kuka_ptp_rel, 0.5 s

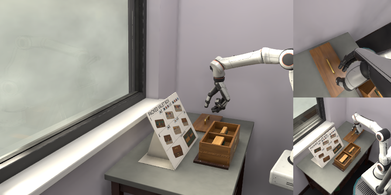R joints 9 16 91 -36 84 113, 648 -131 139, 49 20 -85, -63 -60 -50, 32, tips 21 40 176, 34 93 178, 9 93 178, -14 57 94, -30 56 85. Torso joints 367. Base. Camera -90 1534 703, 58 -77 -27, -80 -60 1

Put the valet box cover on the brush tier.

PTP_REL {A1 1.74, A2 4.43, A3 -5.60, A4 0.43, A5 4.93, A6 2.69}
GRIP(31.9)
